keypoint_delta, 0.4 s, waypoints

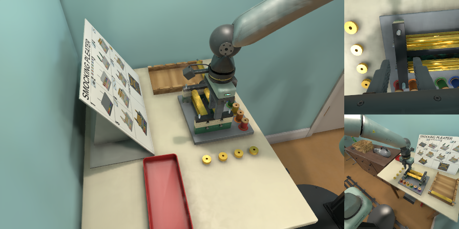R 123 506 523, 0 100 0, -22 0 97, 35. Camera 612, -1 71 71, 100 1 0

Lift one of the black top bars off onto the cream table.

R500518500497500510501500490
